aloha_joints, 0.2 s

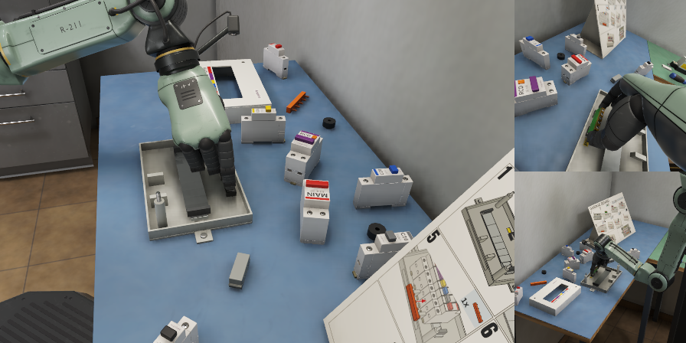R joints 57 2 106 -30 -90 82, 264 -448 42, 22 -12 -97, -75 -66 -8, 32, tips 19 20 148, 19 89 150, 8 54 76, -14 52 67. Torso joints 740. Base. Camera -196 -732 451, 71 35 -61, 46 -89 3
[0.989, 0.037, 1.851, -0.527, -1.578, 1.428, 0.28, 0.019, 0.020, 0.148, 0.019, 0.089, 0.150, 0.008, 0.054, 0.076, -0.014, 0.052, 0.067, 0.740, 0.000, 0.000, 0.000]

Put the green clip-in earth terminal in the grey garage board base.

[0.994, 0.027, 1.850, -0.522, -1.557, 1.432, 0.15, 0.020, 0.038, 0.145, 0.022, 0.071, 0.146, 0.008, 0.054, 0.076, -0.014, 0.052, 0.067, 0.740, 0.000, 0.000, 0.000]
